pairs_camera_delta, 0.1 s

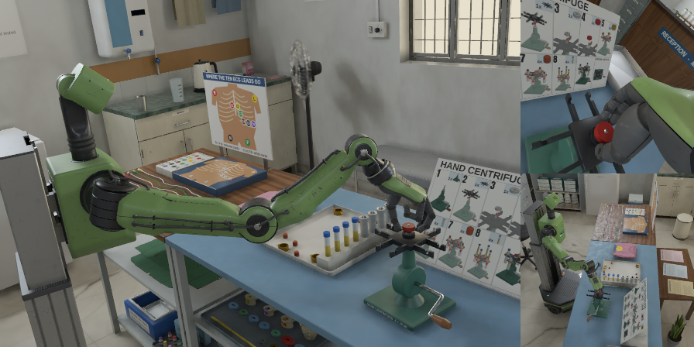R 350 122 1256, 10 94 34, 97 -1 -25, 35, tips 12 21 124, 24 71 125, 7 72 125, -10 42 60. Base. Camera 791, -10 -94 -33

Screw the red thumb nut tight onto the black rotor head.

position x=+0 y=-1 z=+0 rotation rx=-11.2 ry=-13.1 rz=-3.4 grip=-6 thumb thumb_x=+3 thumb_y=+5 thumb_z=+0 index index_x=+0 index_y=-3 index_z=+0 middle middle_x=-1 middle_y=-4 middle_z=+0 ring ring_x=+0 ring_y=-1 ring_z=+6 | base forward=+0 left=+0 turn_left=+0.0
